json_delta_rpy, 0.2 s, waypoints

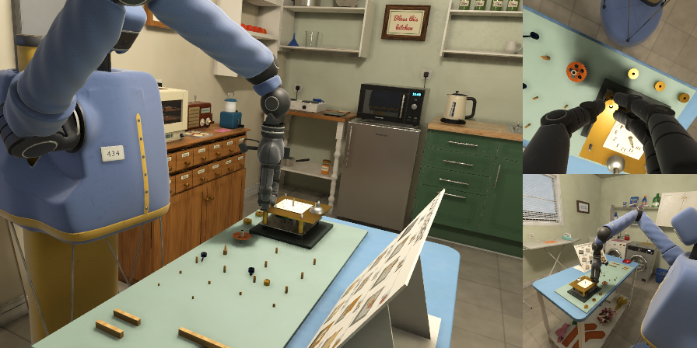R 568 127 104, 0 0 -100, -47 88 0, 12, tips 0 -19 177, 15 15 178, -15 16 178. Base. Camera 1141 -782 472, -53 81 -26, 82 57 8

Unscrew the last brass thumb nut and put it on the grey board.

{"arm": {"position": {"x": 0.0, "y": 2.1, "z": -1.0}, "rotation": {"roll": 0.6, "pitch": 0.0, "yaw": 23.5}, "grip": 0.00, "thumb": {"thumb_x": 0.0, "thumb_y": 8.4, "thumb_z": -2.8}, "index": {"index_x": 0.0, "index_y": -4.6, "index_z": -1.6}, "middle": {"middle_x": 0.0, "middle_y": -5.0, "middle_z": -1.7}}, "base": {"forward": -0.1, "left": 0.1, "turn_left": 0.0}}
